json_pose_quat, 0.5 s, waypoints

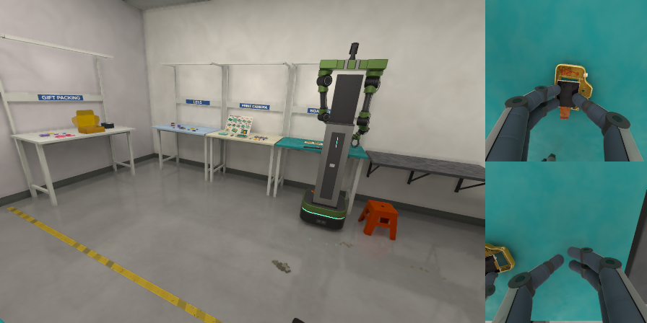R 369 -232 852, 0 0 -100, 7 -100 0, 6, tips 0 -12 146, 12 11 146, -12 11 147. L 347 -85 842, -16 -5 -99, 95 27 -17, 18, tips 0 18 146, 12 -17 147, -12 -17 147. Base. Camera -2362 141 1369, 89 34 -31, 38 -92 5
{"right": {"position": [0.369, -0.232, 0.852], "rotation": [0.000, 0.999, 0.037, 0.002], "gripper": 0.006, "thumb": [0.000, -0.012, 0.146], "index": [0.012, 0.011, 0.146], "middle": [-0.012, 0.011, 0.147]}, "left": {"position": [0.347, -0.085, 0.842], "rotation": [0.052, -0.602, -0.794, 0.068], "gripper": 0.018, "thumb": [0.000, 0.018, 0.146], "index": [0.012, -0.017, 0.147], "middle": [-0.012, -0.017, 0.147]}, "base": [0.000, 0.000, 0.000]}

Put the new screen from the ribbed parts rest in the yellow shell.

{"right": {"thumb": [0.000, -0.012, 0.145], "index": [0.012, 0.010, 0.146], "middle": [-0.012, 0.011, 0.146]}, "left": {"position": [0.345, -0.083, 0.828], "rotation": [0.055, -0.605, -0.792, 0.064], "gripper": 0.003, "thumb": [0.000, 0.012, 0.144], "index": [0.012, -0.012, 0.145], "middle": [-0.012, -0.013, 0.146]}}
